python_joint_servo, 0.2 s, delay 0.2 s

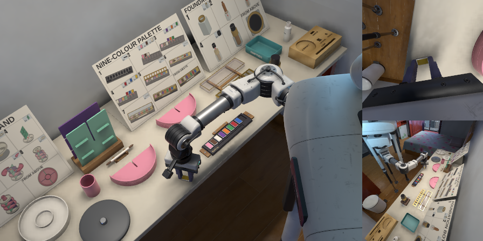R joints -27 88 -92 105 -92 88 -31, 327 485 797, 0 0 -100, 28 96 0, 29. Torso joints 562. Base. Camera -369 347 1909, 65 11 -75, 4 -99 -11
arm.servo_j([-0.471, 1.541, -1.603, 1.841, -1.610, 1.544, -0.545])
arm.gripper.move(0.029)
torso.move(0.562)
base.move(0.000, 0.000, 0.000)

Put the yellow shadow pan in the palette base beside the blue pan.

arm.servo_j([-0.457, 1.562, -1.578, 1.851, -1.583, 1.563, -0.541])
arm.gripper.move(0.021)
